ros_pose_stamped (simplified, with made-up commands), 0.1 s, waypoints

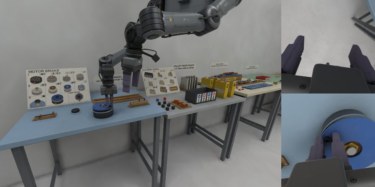R 509 -257 919, 0 0 -100, 86 -51 0, 17. L 588 6 1095, 3 -12 -99, -94 -34 1, 82. Base. Camera 984 382 1238, -74 -60 -31, -63 78 0
right_pose: {position: {x: 0.5093, y: -0.2570, z: 0.9187}, orientation: {x: 0.868, y: 0.496, z: -0.002, w: 0.001}}
right_gripper: {position: 0.0168}
left_pose: {position: {x: 0.5877, y: 0.0056, z: 1.0951}, orientation: {x: 0.817, y: -0.573, z: 0.049, w: 0.040}}
left_gripper: {position: 0.0819}
base: {forward: 0.0000, left: 0.0000, turn_left: 0.000}

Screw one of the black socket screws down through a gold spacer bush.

right_pose: {position: {x: 0.5085, y: -0.2572, z: 0.9192}, orientation: {x: 0.764, y: 0.645, z: -0.002, w: -0.002}}
left_pose: {position: {x: 0.5875, y: 0.0054, z: 1.0951}, orientation: {x: 0.818, y: -0.572, z: 0.049, w: 0.040}}
base: {forward: -0.0001, left: -0.0002, turn_left: 0.000}
